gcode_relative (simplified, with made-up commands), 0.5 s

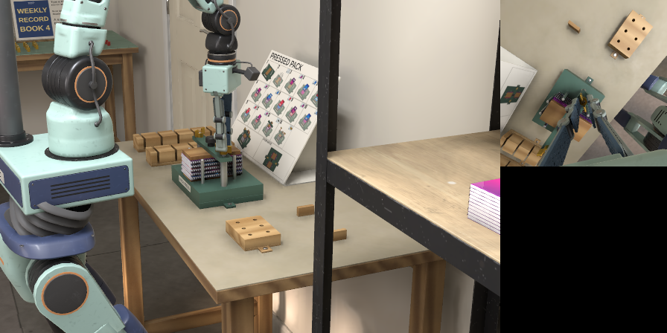R 373 31 151, 1 1 -100, -74 -68 -1, 18. Camera -421 -1491 662, 47 82 -32, 87 -49 0

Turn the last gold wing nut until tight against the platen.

G91 G1 X-0.5 Y0.1 Z12.2
